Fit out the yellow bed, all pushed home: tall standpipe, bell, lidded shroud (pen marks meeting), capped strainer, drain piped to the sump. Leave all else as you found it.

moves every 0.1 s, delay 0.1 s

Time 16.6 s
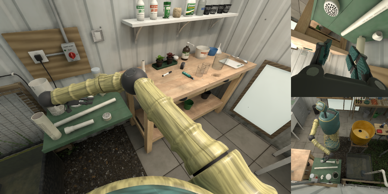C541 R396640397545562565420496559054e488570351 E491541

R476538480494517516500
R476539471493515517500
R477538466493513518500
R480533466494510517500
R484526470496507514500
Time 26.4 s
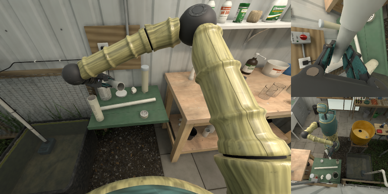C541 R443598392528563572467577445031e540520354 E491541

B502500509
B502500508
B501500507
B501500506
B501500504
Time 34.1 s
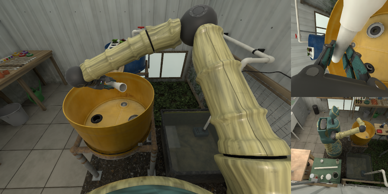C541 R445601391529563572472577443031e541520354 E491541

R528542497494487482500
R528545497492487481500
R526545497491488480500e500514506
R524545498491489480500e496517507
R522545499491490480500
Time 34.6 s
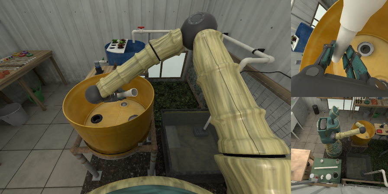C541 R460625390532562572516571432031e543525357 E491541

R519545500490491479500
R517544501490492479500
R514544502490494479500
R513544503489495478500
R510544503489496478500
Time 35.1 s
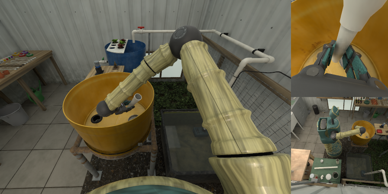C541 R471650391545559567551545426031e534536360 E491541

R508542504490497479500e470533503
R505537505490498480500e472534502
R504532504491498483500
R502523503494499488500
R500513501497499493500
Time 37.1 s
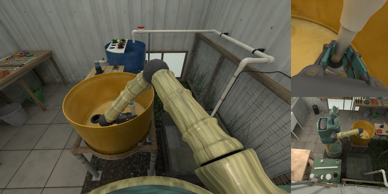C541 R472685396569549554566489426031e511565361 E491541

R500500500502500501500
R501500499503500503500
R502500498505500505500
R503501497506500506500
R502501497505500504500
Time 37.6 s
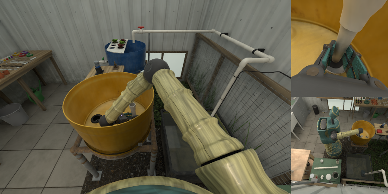C541 R472685395567549556566494425031e511565361 E491541

R501501498503500503500
hold
hold
R500504500
R500508500
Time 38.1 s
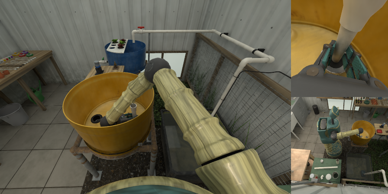C541 R473685395565549558566501425031e512564361 E491541

R500512500
R500515500
R500515501
R500514500
hold
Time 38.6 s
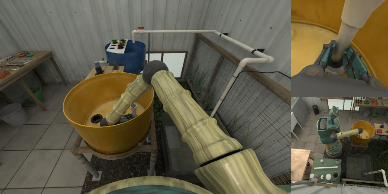C541 R473687395566546559567501425032e510567361 E491541

hold
R500506500499501502500
R500504500499500501500
R500501500500500501500
R500498500
hold
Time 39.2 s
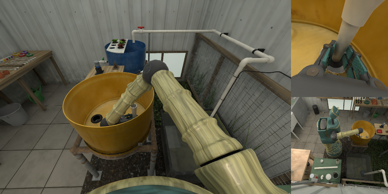C541 R473687394566546559567501426031e510566361 E491541

R500498500501500500500
hold
hold
R500498500501500500532
hold
hold
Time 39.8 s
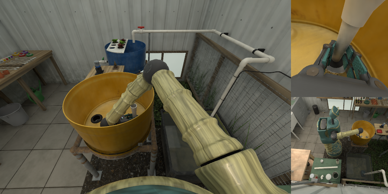C541 R473687394565547560567501426039e511566361 E491541

hold
hold
R500500500
R499497499
R496491496
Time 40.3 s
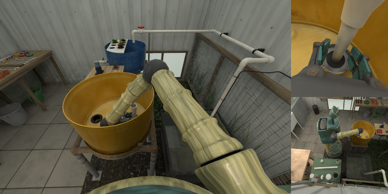C541 R473687394565546560567501426063e510566361 E491541

R491482492
R487471487
R489461487499498500537
R495454490499496501500e512462497
R503449496499493501500
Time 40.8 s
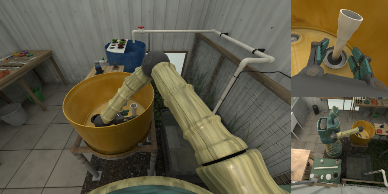C541 R469674389564547560568501427069e510556359 E491541

R512446502499490501500
R518444504499489502500
R519444504500489502500
R518444505500489502500
R518445505499489502500e547452485
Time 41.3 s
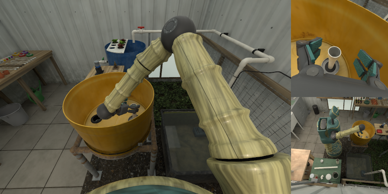C541 R475642390548550572582503443100e526527355 E491541

R518444505499489501500e552454482
R519444505499489501500
R517447505499489502500
R515452504500490502500
R512463503500493501500
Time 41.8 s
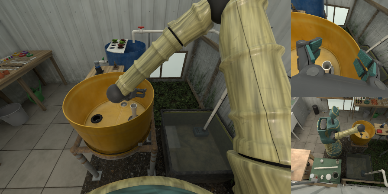C541 R485612393530553579592505462100e554502344 E491541

R508476502500496500500
R504487502500498500500e515495494
hold
hold
R499500500500500500500
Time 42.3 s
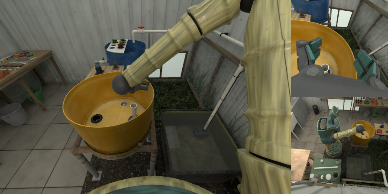C541 R488602394525553581594506467100e566495338 E491541

hold
B500500498
B500500494
B500500486
B500500478
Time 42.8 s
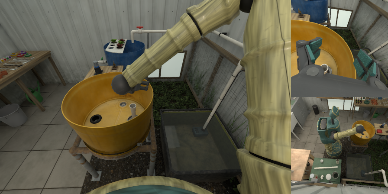C541 R488602394525553581594506467100e566495338 E491541

R502500499 B500500471
B500500465
B500500458
B500500452
B500500446
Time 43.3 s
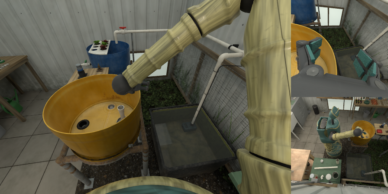C541 R489602393525553581594506467100e567495338 E491541

R501499500 B500500440
B500500435
B500500431
R500500499 B500500427
B500500424
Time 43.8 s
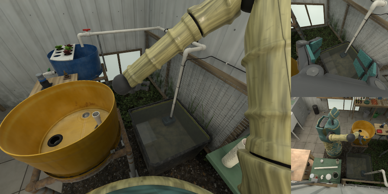C541 R489602394525553581594506467100e563495339 E491541

B500500421
B500500419
B501500417
B501500417
R500500500 B500500417
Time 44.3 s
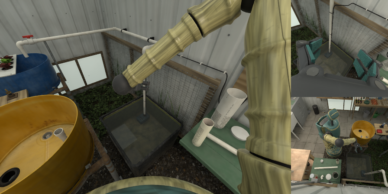C541 R489602394525553581594506467100e563495340 E491541

B500500418
B500500420
B500500421
B500500422
B500500426
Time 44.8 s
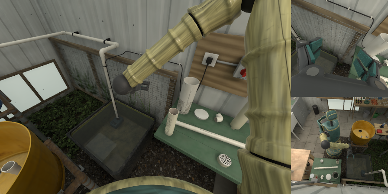C541 R489602394525553581594506467100e564495339 E491541

B500500430
B500500434
B500500440
B500500445
R498500500 B500500450
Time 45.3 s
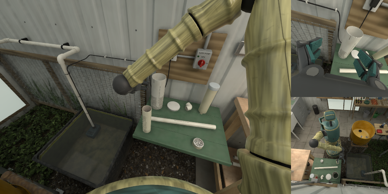C541 R489602394525553581594506467100e567495338 E491541

B500500456
B500500463
B500500471
R499499499 B500500478
B500500484
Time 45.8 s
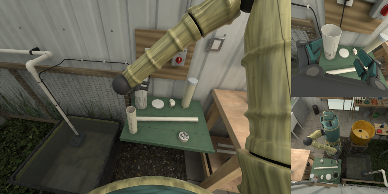C541 R489602394525553581594506467100e566495338 E491541

R498500500 B500500492
hold
hold
hold
hold
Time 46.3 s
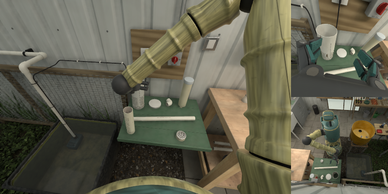C541 R488602394525553581594506467100e567495338 E491541

R506504501
R512510503
R524518506
R535525508499499499500
R542531509e532517507
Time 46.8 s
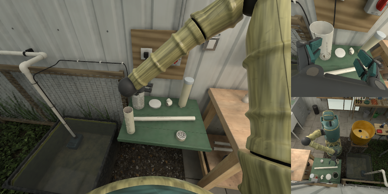C541 R496608396525553581594506468100e570497339 E491541

R545533510499499500500e535521507
R547535510e535521506
R548535510499500499500e534521504
R547535510498500499500e534522503
R547535510498499499500e534522501
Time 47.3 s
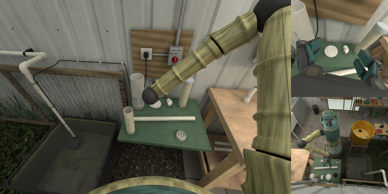C541 R519625401524554581595504469100e588508342 E491541

R547534511e533522500
R547535510499500499500e533525500
R546534510499500499500
R547535511499499499500
R547535510
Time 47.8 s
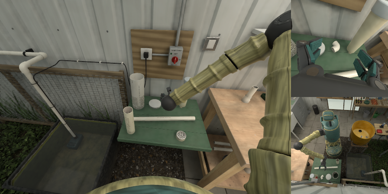C541 R545645407524556579595502470100e606520342 E491541

R546534510499500500500e531524494
R542531509499500500500e527523494
R538527508499499499500e523519494
R527520506
R516512504
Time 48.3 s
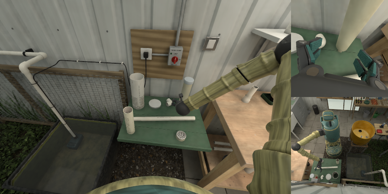C541 R569663412523557579596500471100e621532339 E491541

R506505501
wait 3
R500499500
hold
R499499499
R499499499
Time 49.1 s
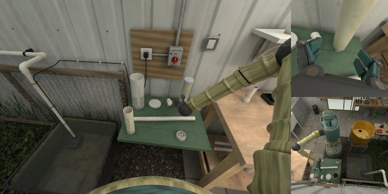C541 R573666414523557579596500471100e624535339 E491541

hold
hold
R503501505
R506504511
R509508518
R510510523499500500500
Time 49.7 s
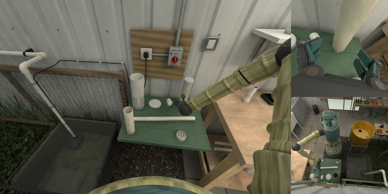C541 R574666415524557579596500471100e623535339 E491541

R509509526
R508508526
R507506523e497509505
R506503522
R505501518
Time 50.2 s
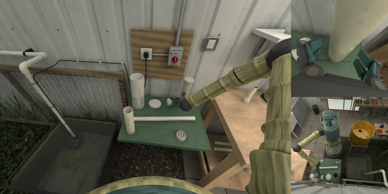C541 R580672429524558578596500471100e621539342 E491541

R504499513
R502499506
hold
hold
R499500500500500500460
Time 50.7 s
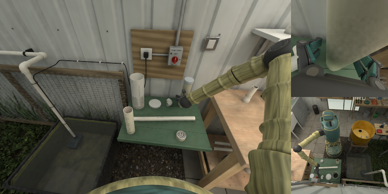C541 R582672435524558578596500471100e620540344 E491541

R499499500500500500460
R500499500500500500461
hold
hold
hold
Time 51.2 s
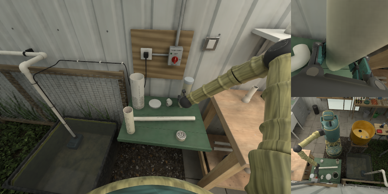C541 R582672435523558578596500471064e620540344 E491541

hold
R499500499500500500490
hold
R499500500500500500500
R500500500
R500499500
R500493500
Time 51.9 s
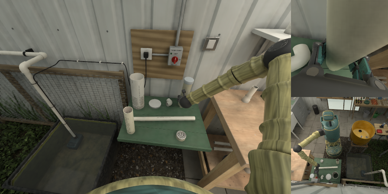C541 R582672435524558578596500471064e619540344 E491541

R500485499
R499475493
R497469485e509478485
R495470472500502500500e512479482
R493474462
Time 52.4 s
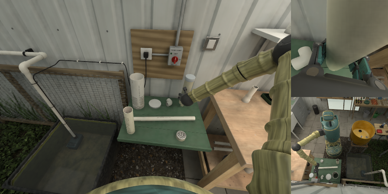C541 R581663432523558578596500471064e622533339 E491541

R488473458500503499500
R481468459500504499500
R472462468500505499500e488470492
R466458478499506499500e479469496
R463457490499507499500
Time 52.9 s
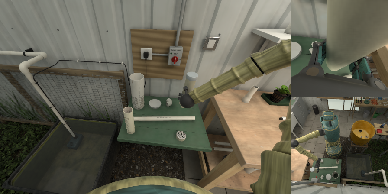C541 R573646412528557577594500466064e623519331 E491541

R461457499500507500500
R459456503500507500500
R458455503500507500500e462472501
R457456503500507500500e463474500
R458457503500506500500e464476498
